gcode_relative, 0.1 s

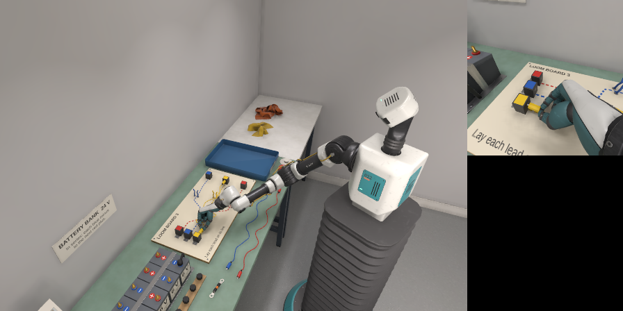R 485 -558 45, 48 24 -84, 44 -90 0, 0, tips 16 38 123, 17 55 125, 6 44 71, -10 40 62, -21 40 56. Base. Camera 1010 301 1200, -53 -62 -58, -76 65 -1

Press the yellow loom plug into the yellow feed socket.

G91 G1 X1.4 Y0.8 Z0.5
M100 (ring) 0.1 -0.1 -1.4
M100 (little) -0.7 0.1 -1.2
